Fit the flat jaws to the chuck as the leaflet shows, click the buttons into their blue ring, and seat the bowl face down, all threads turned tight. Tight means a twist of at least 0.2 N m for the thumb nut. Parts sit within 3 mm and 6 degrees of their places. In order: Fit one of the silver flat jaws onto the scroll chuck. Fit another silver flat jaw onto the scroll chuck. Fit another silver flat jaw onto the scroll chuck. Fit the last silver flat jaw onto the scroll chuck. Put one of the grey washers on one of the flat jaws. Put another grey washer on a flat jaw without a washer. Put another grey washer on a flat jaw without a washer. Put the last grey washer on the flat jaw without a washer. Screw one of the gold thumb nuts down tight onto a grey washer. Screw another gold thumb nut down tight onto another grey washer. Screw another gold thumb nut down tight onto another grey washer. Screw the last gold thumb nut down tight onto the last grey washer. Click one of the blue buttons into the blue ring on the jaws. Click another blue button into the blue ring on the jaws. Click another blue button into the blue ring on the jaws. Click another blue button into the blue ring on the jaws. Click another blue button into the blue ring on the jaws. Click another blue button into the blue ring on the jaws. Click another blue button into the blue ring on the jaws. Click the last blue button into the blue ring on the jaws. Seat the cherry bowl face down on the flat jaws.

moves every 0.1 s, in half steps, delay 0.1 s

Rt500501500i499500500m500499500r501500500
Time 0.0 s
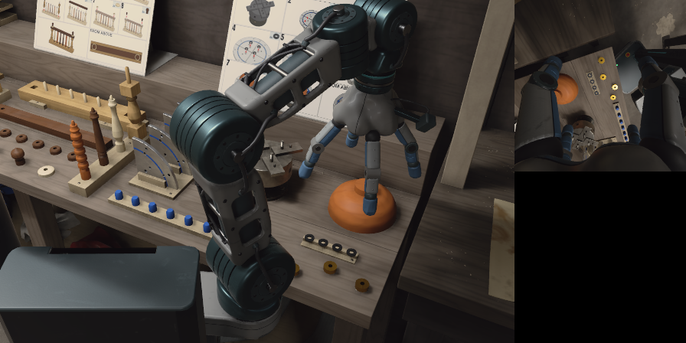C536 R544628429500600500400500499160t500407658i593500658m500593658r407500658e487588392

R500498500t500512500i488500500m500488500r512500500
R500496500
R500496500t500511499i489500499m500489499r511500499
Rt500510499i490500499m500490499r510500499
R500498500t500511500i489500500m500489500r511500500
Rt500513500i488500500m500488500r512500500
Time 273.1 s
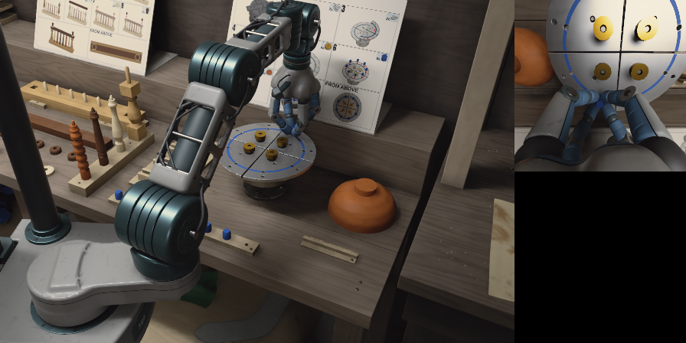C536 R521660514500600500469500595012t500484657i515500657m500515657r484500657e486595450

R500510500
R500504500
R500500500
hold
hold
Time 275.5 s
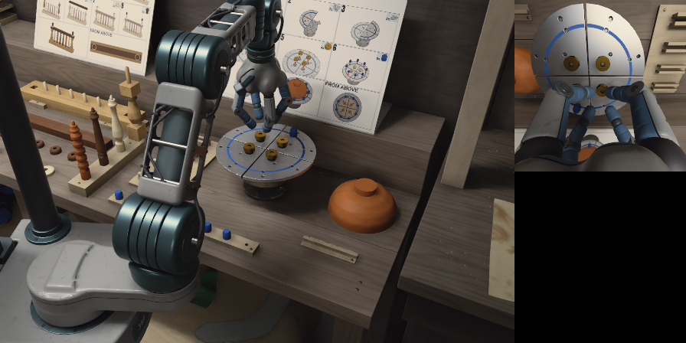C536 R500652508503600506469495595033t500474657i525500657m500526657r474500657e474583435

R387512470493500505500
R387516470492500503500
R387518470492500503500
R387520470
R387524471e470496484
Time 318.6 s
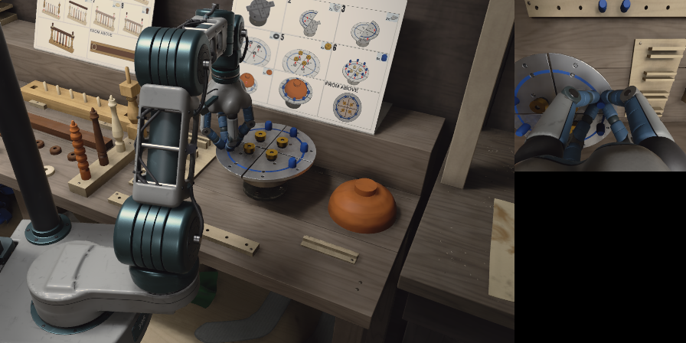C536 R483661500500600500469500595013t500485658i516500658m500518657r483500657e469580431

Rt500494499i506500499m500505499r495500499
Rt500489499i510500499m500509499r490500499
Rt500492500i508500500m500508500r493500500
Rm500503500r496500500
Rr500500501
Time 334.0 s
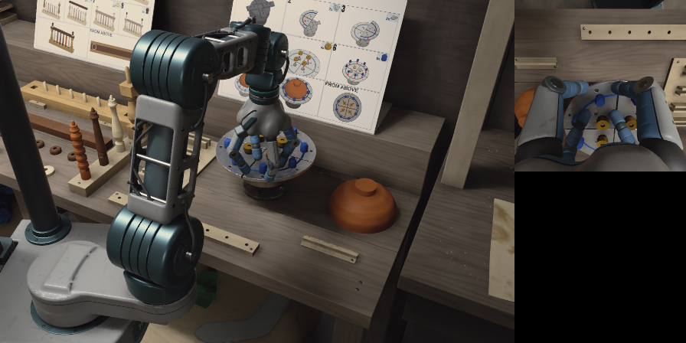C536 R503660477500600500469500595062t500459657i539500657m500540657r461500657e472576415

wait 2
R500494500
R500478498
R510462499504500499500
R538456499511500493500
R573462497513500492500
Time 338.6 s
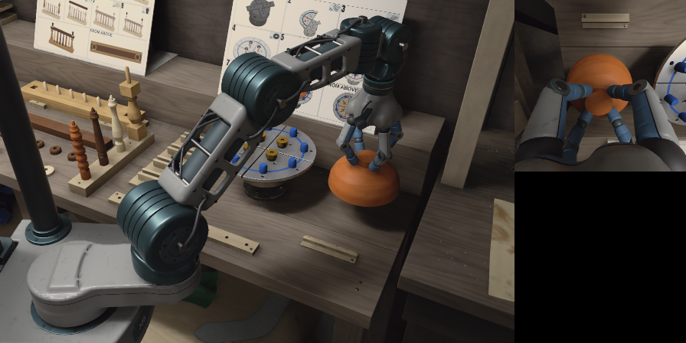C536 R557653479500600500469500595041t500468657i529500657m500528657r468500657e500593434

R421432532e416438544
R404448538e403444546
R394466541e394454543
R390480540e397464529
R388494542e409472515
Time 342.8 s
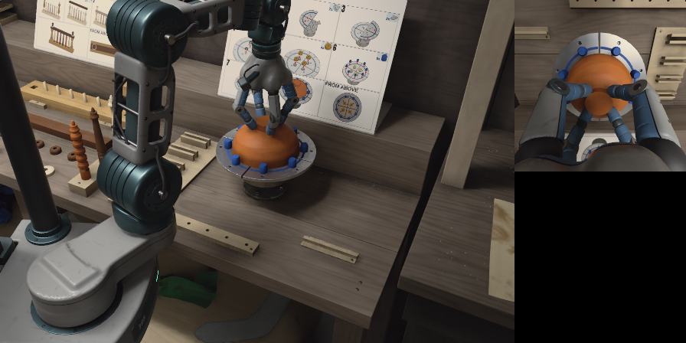C536 R504647499500600501469499595044t500467657i530500657m500530658r467500658e457573444

Rt500491500i511500500m500512500r491500500
hold
Rt500496500m500507500r495500500
R500498500i503500500
R500486500
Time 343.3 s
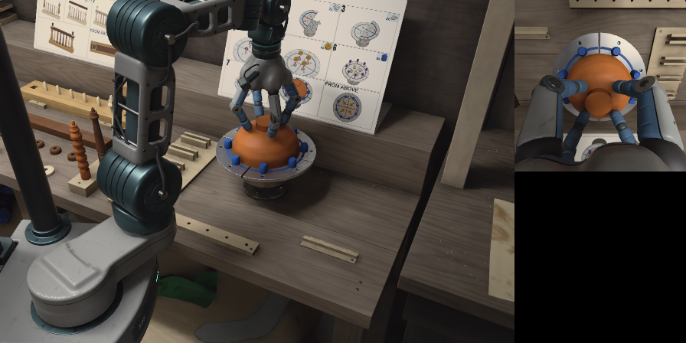C536 R504647499500600501469500595064t500458657i541500657m500541658r458500658e457573445

R500470498
R493450491
R482438480
R468440464
R456448448
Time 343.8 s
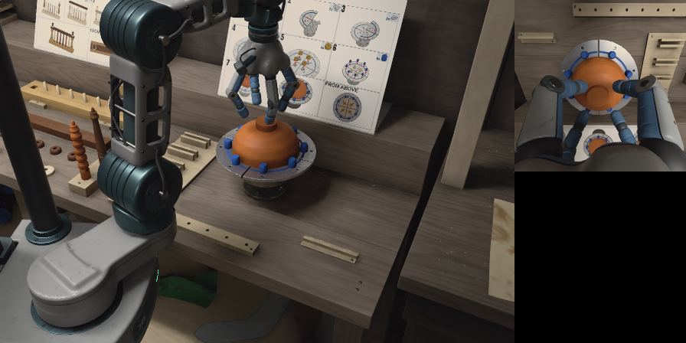C536 R502636497500600501469499595064t500459657i541500657m500541658r458500658e455573442

R451456439498500502500
R449458439
R451460441
R453462444
R462470453
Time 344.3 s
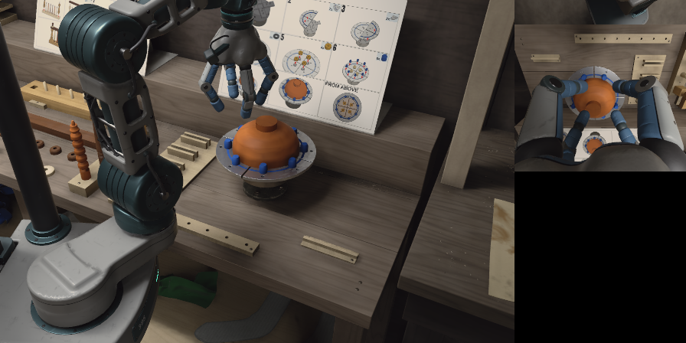C536 R489624482501600501469500595064t500459657i541500657m500541658r458500658e444572428

R472478466
R484488482
hold
hold
hold
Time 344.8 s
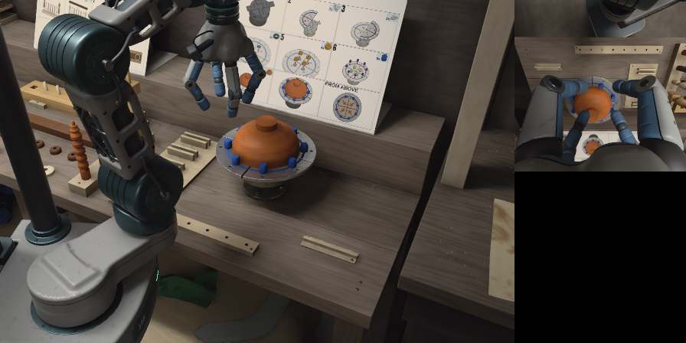C536 R484620476500600500469500595064t500459657i541500657m500541658r458500658e439573422

hold
hold
hold
hold
hold
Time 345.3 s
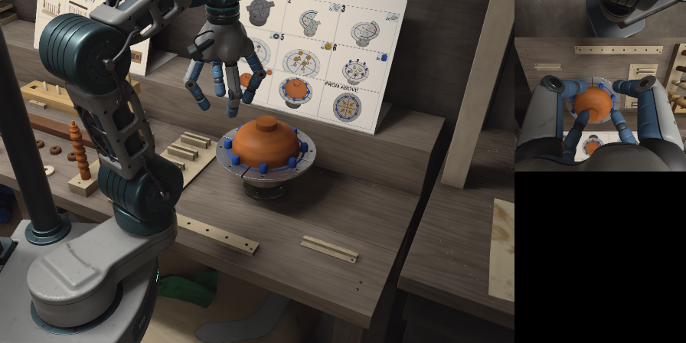C536 R484620476500600500469500595064t500459657i541500657m500541658r458500658e440573422

hold
hold
hold
hold
hold
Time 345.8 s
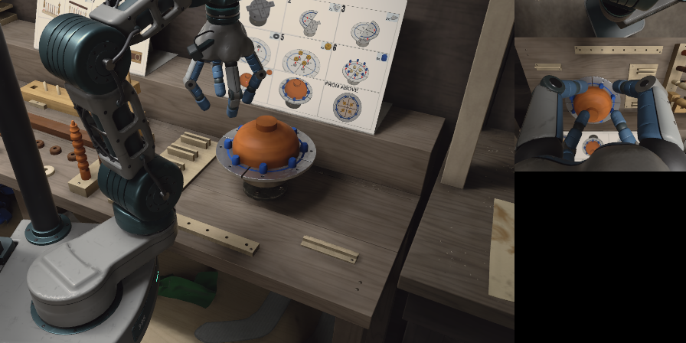C536 R484620476500600500469500595064t500459657i541500657m500541658r458500658e440573422

done
